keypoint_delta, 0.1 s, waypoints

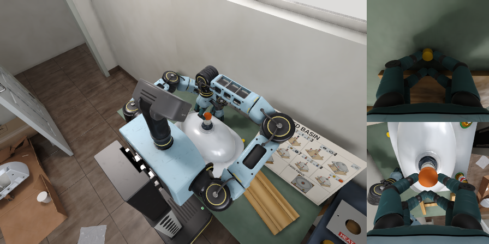R 56 693 547, 0 100 0, -82 0 -58, 30, tips 19 -22 130, 19 24 131, -19 5 125, -19 -5 125. L 136 996 710, -10 99 -9, 68 0 -74, 15, tips 19 15 131, 19 -16 131, -19 -7 128, -19 7 128. Base. Camera 1013, -6 81 58, 100 7 0

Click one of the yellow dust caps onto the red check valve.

R500498500496500498503500503t500499500i500502500m500502500r500499500 L500500500489499511510500489t500493498i500513496m500503499r500497499 B500500500
